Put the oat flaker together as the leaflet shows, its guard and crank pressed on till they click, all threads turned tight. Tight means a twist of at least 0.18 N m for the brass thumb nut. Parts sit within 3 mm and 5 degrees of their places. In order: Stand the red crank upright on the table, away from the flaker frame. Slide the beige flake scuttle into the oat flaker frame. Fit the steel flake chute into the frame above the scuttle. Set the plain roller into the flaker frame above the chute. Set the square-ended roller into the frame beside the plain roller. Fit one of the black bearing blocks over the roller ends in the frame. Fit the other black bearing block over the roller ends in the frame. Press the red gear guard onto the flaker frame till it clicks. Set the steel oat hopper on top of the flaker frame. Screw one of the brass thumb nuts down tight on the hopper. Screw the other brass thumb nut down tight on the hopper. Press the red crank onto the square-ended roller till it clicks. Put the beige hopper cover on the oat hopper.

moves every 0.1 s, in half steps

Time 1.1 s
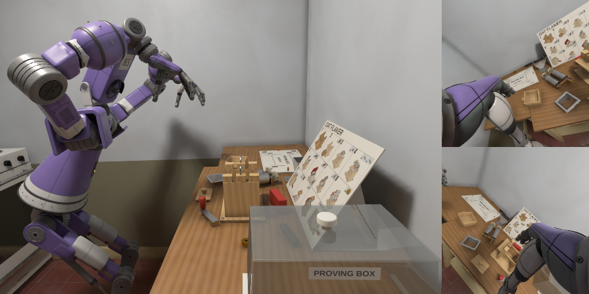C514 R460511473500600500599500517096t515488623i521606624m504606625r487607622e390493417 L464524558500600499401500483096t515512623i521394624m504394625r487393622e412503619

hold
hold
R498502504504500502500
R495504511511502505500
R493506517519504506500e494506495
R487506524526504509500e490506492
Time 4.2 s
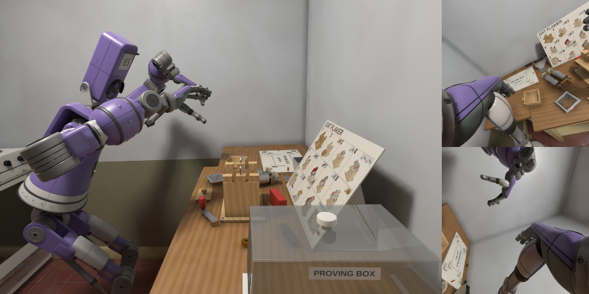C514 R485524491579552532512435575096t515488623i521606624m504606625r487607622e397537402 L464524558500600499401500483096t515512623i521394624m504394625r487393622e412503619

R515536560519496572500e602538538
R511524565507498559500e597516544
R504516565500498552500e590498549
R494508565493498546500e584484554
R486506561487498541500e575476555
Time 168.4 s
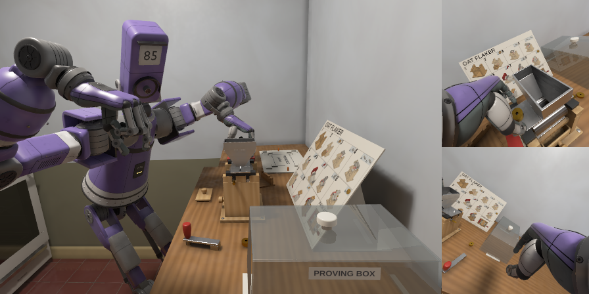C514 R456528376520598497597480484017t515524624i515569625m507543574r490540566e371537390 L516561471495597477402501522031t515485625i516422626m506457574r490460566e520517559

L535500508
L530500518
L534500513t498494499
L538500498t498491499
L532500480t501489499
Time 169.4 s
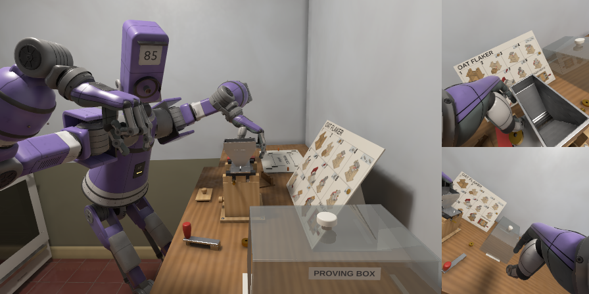C514 R456528376520598497597480484017t515524624i515569625m507543574r490540566e371537390 L522561466495597477402500522021t518475624i516422626m506457574r490460566e521517555

L471502521t500508501
L482502534500500500500t497511501
L502502538t493511501
L520502535t489507500
L534500520t489500499
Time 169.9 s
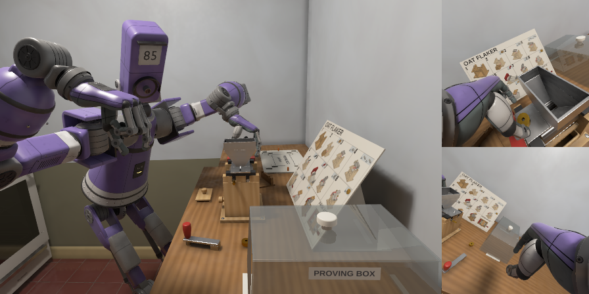C514 R456528377520598497597480484017t515524624i515569625m507543574r490540566e371537390 L521562473495597477402500522040t517494625i516422626m506457574r490460566e520519561

L540500501t491494499
L531500481t496491500
L517500469t501491500
L496500463t504493500e504486468
L480500468t507495500
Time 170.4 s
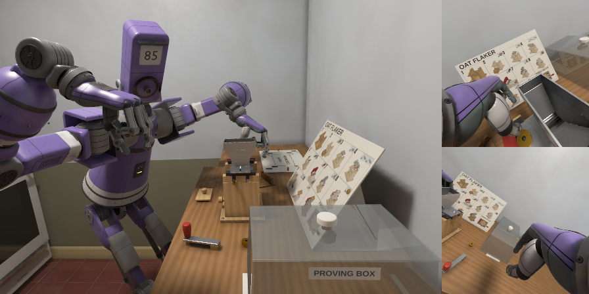C514 R456528377520598496597480484017t515524624i515569625m507543574r490540566e371537390 L525561467495597477402500522025t507479623i516422626m506457574r490460566e521519559

L467500484t509500501
L461502500t508506502
L467504519t506511502
L480504534t501514502
L500502539t496515501
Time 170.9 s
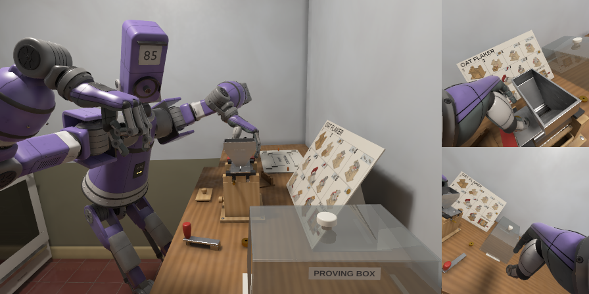C514 R456528376520598497597480484017t515524624i515569625m507543574r490540566e371537390 L519561469495597476402500522030t525484625i516422626m506457574r490460566e521517557

L518502536t491511500
L532502521t490503500
L537500501t490495500
L533500481t493490500
L520502469t498486500
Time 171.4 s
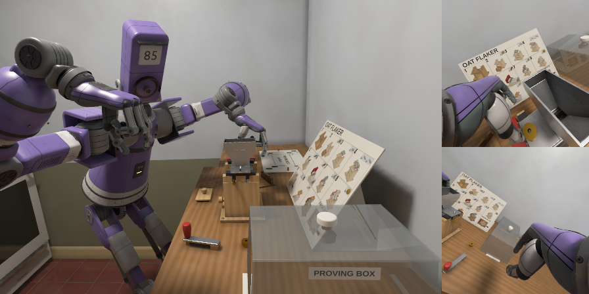C514 R456528377520598496597480484017t515524624i515569625m507543574r490540566e371537390 L526562471495597477402500522040t506494624i516422626m506457574r490460566e520520562

L499502464t504486500e503486466
L480500468t509490500e502484464
L467500481t513496501
L460502499t512504502
L467504519t508509502
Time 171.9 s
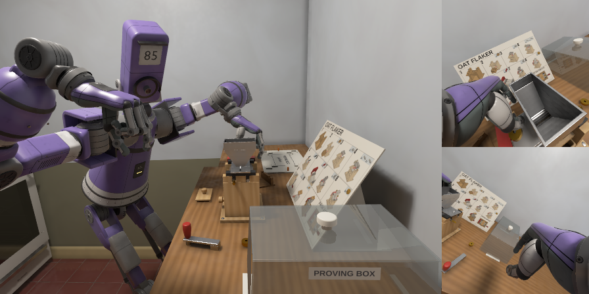C514 R456528376520598497597480484017t515524624i515569625m507543574r490540566e371537390 L520561466495597476403500522019t520473623i516422626m506457574r490460566e521517555

L480504534t503513502
L500502539t497514501
L515502536t492513501
L517502525t488506500
Lt490497500
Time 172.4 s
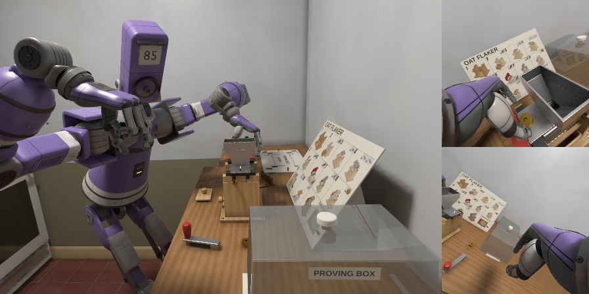C514 R456528377520598497597480484017t515524624i515569625m507543574r490540566e371537390 L521562473495597477402500522040t519494624i516422626m506457574r490460566e520519562

Lt490492500
Lt494492500
Lt496491500
Lt500493500
L503500500t501495500
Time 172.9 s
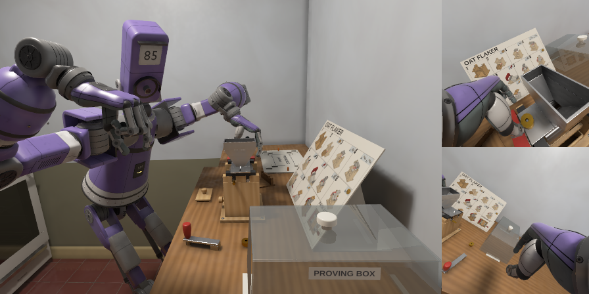C514 R456528377520598497597480484017t515524624i515569625m507543574r490540566e371537390 L521562473495597477402500522031t510485624i516422626m506457574r490460566e520519563

L515500497t503496500
L528500490
L527500479t505497500
L514500468t505498500
L496500466t505500500e503486466
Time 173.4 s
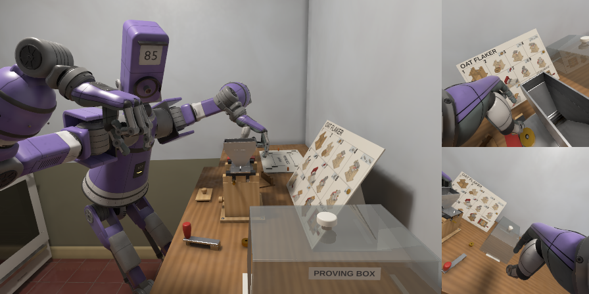C514 R456528377520598496597480484017t515524624i515569625m507543574r490540566e371537390 L526562469495597477402500522026t513480624i516422626m506457574r490460566e521520560

L479500471t504502500
L468502486t503504500
L462502502t502507501
L469502522500502500500t500508501
L482502534t497510501
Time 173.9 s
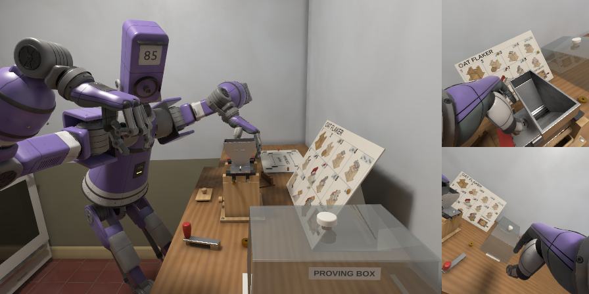C514 R456528376520598497597480484017t515524624i515569625m507543574r490540566e371537390 L519562468495597476403500523028t523482624i516422626m506457574r490460566e521517556

L502502538t494508500
L519502533t491504500
L523500518t490498499
L521500505t493494499
L516500499t497493500
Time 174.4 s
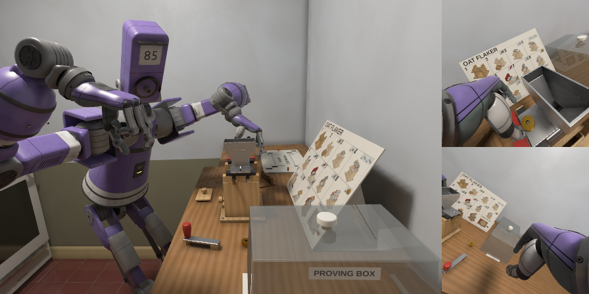C514 R456528377520598497597480484017t515524624i515569625m507543574r490540566e371537390 L522562473495597477403500523037t511491624i516422626m506457574r490460566e520520563

L513500498t500492500
L512500496t502493500
L513500494t504494500
L512502482t504496500
L508500470t504498500
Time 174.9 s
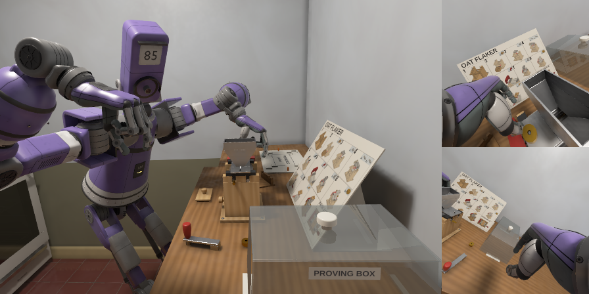C514 R456528377520598496597480484017t515524624i515569625m507543574r490540566e371537390 L526562470495597477403500523027t511481624i516422626m506457574r490460566e521520562

L494500467t505500501e504488468
L479500471t505502501e503486469
L468502486t504505501e500488476
L463502504500500500500t502507501
L469502522500502500500t500509501
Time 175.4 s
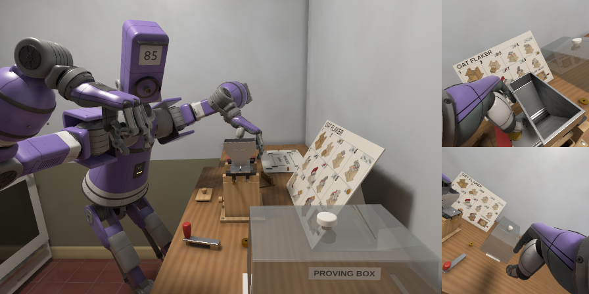C514 R456528376520598497597480484017t515524624i515569625m507543574r490540566e371537390 L520562466495597476403500523025t521479624i516422626m506457574r490460566e521518556

L482502534t497510501
L504502537t494508500
L520500532t491504499
L522500521t491498499
L519500506t492493499
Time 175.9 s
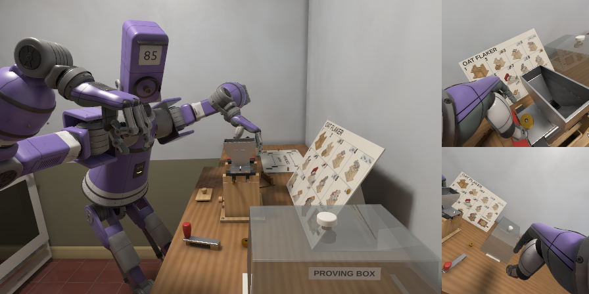C514 R456528377520598497597480484017t515524624i515569625m507543574r490540566e371537390 L522562473494597477403500524038t513492624i516422626m506457574r490460566e520519563

L516500499t497492500
L514500495t500492500
L512500496t502493500
L513500494t504493500
L512500482t505496500
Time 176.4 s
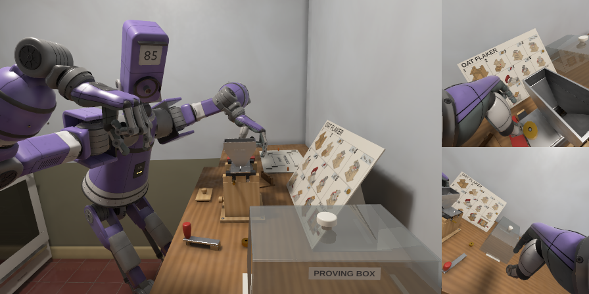C514 R456528377520598497597480484017t515524624i515569625m507543574r490540566e371537390 L525562472494597477403500524028t511483624i516422626m506457574r490460566e520520563

L507500471
L494500467t505500501
L479500471t505502501e504488471
L468502486t504505501e500484483
L465502505500502500500t502506501
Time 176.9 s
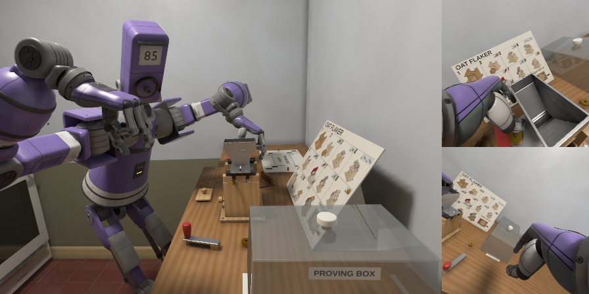C514 R456528376520598497597480484017t515524624i515569625m507543574r490540566e371537390 L522562465494597476403500524024t519478624i516422626m506457574r490460566e521518556

L472502522t499508501
L484502533t496509500
L502500535t493508500
L520500532t491504499
L534500518t491498499
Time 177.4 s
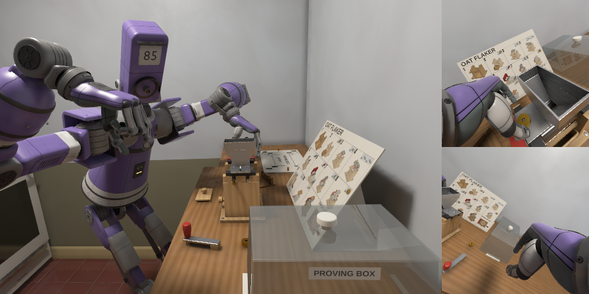C514 R456528377520598497597480484017t515524624i515569625m507543574r490540566e371537390 L521562472494597477403500525040t516494624i516422626m506457574r490460566e520519562

L537500501t493493500
L528500490t497490500
L512500486t502489500
L505500487t504492500
L501500487t505495500
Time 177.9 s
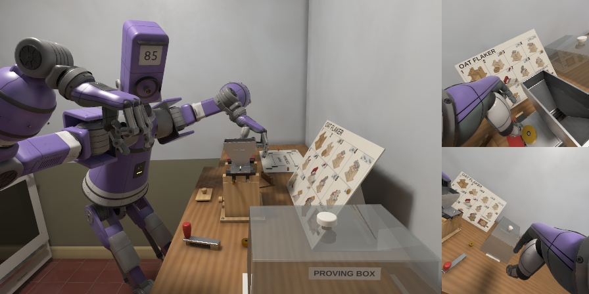C514 R456528377520598497597480484017t515524624i515569625m507543574r490540566e371537390 L526562470494597477403500525028t510482624i516422626m506457574r490460566e521520562

L501500487t506498500
L500500486t507500501
L491500480t506502501
L480500478t504504501
L470502489t503506501e500488478
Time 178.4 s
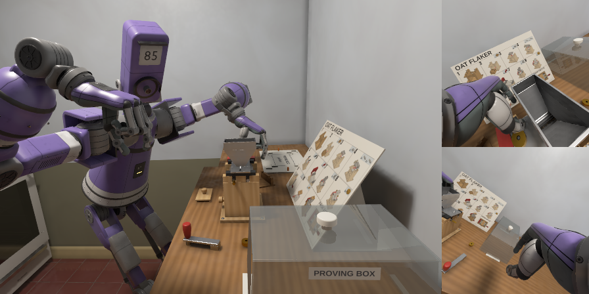C514 R456528377520598497597480484017t515524624i515569625m507543574r490540566e371537390 L523562465494597476403500525025t518479624i516422626m506457574r490460566e521519557

L466502504t501507501e498488497
L473500521500502500500t498508500
L484502533t496509500
L504500537t493507500
L517500532t491504500
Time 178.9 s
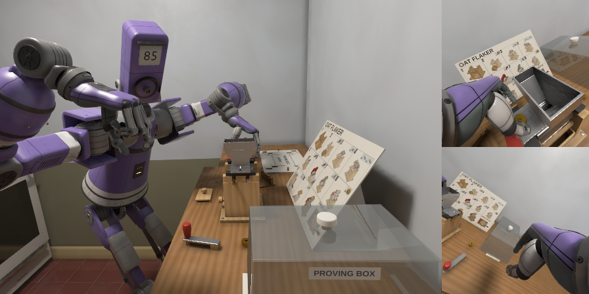C514 R456528376520598497597480484017t515524624i515569625m507543574r490540566e371537390 L519562471494597476403500525038t520492625i516422626m506457574r490460566e521519560

L519500521t491498500
Lt493493499
Lt497493499
Lt500493500
L502500499t502494500
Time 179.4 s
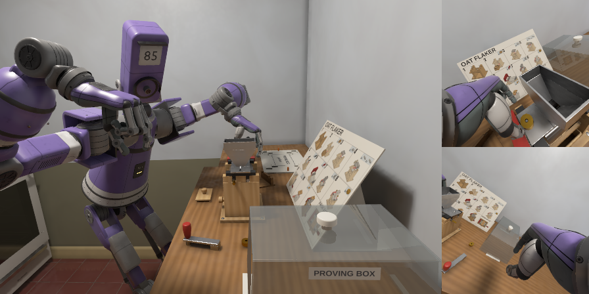C514 R456528377520598497597480484017t515524624i515569625m507543574r490540566e371537390 L521562473494597477403500526033t510487624i516422626m506457574r490460566e520520564

L515500497
L528500490t504495500
L527500479500500500500t505494500
L514500468t506495500
L493500466t506498501
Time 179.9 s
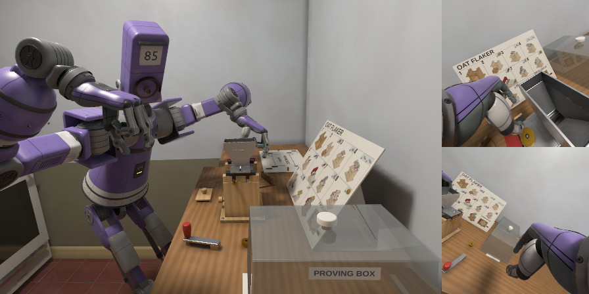C514 R456528377520598496597480484017t515524624i515569625m507543574r490540566e371537390 L526562468494597477403500526026t513480624i516422626m506457574r490460566e521520561

L478500472t505501501
L469500487500502500500t504504501e499484481
L466502504t502506501e498488497
L473502521t499508500
L486504532t496509500
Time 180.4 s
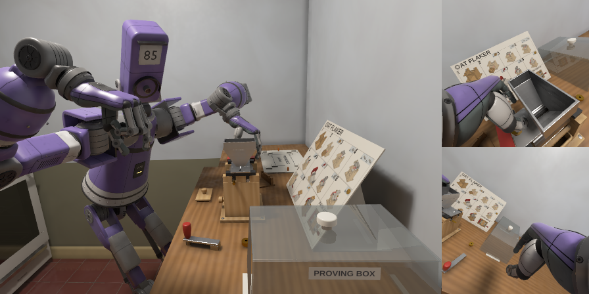C514 R456528376520598497597480484017t515524624i515569625m507543574r490540566e371537390 L519562467493597476404500527024t524478624i516422626m506457574r490460566e521518557

L504502534t493510500
L516502533t489511500
L497500500500500500500t488509500
Lt483502500
Lt484497500
